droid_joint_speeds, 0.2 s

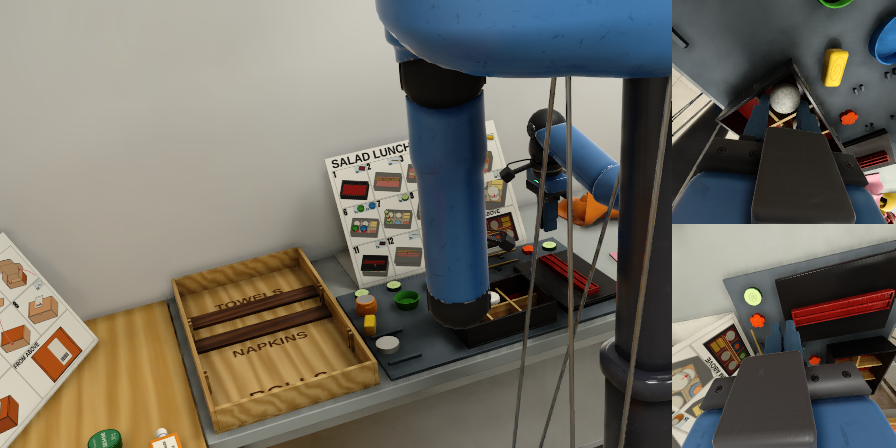R joints -2 14 91 0 -105 92, 519 -201 950, 0 0 -100, -100 1 0, 7. L joints -26 -2 102 0 -100 72, 391 64 906, 0 0 -100, 71 -70 0, 40. Torso joints 809. Base. Camera -873 639 1762, 87 -23 -43, -31 -94 -12

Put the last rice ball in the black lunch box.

[0.00, 0.00, -0.01, 0.00, 0.00, 0.00, 0.91, -0.01, 0.01, -0.04, 0.00, 0.03, 0.00, 0.50, 0.000, 0.000, 0.000, 0.00]
